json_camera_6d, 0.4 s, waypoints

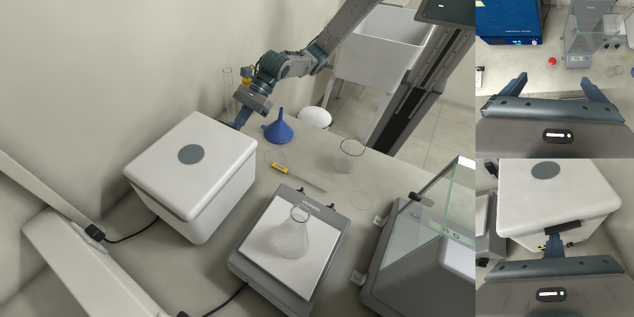R -6 -91 704, -53 83 18, -69 -55 48, 0. L 801 -119 270, -38 84 38, -73 -52 44, 110. Camera 649, -5 -63 -78
{"right": {"position": [-0.006, -0.091, 0.704], "rotation": [-0.497, -0.125, -0.858, -0.688, -0.545, 0.478], "gripper": 0.000}, "left": {"position": [0.801, -0.119, 0.270], "rotation": [-0.574, 0.113, -0.811, -0.728, -0.525, 0.442], "gripper": 0.110}}

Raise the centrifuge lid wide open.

{"right": {"position": [-0.023, -0.140, 0.617], "rotation": [-0.500, -0.112, -0.859, -0.700, -0.531, 0.477], "gripper": 0.000}, "left": {"position": [0.801, -0.119, 0.270], "rotation": [-0.574, 0.111, -0.811, -0.727, -0.524, 0.443], "gripper": 0.110}}
